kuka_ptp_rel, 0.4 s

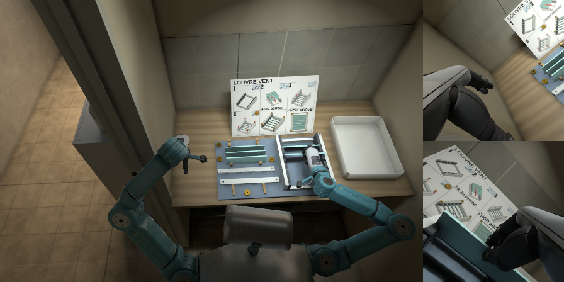R joints 136 80 -102 136 26 -62 79, 630 -314 99, 64 -4 -77, 77 -4 64, 0, tips 15 39 124, 22 52 126, 4 53 125. L joints 166 38 -78 85 100 -111 50, 515 208 342, 0 0 -100, -100 0 0, 96, tips 15 12 123, 21 -106 124, 4 -106 125. Torso joints 44. Base. Camera -37 119 1216, 57 -1 -82, -7 -100 -4

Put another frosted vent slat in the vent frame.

R: PTP_REL {A1 -2.65, A2 -2.23, A3 -5.28, A4 -4.05, A5 -8.21, A6 4.38, A7 6.03}
R: SET_thumb({thumb_x -2.7, thumb_y -16.0, thumb_z 10.3})
R: SET_index({index_x 1.9, index_y 11.6, index_z 7.7})
R: SET_middle({middle_x -0.4, middle_y 5.9, middle_z 3.3})
L: PTP_REL {A1 -0.13, A2 0.10, A3 -0.03, A4 0.20, A5 0.00, A6 0.10, A7 0.08}
SET_torso({t1 0.9})
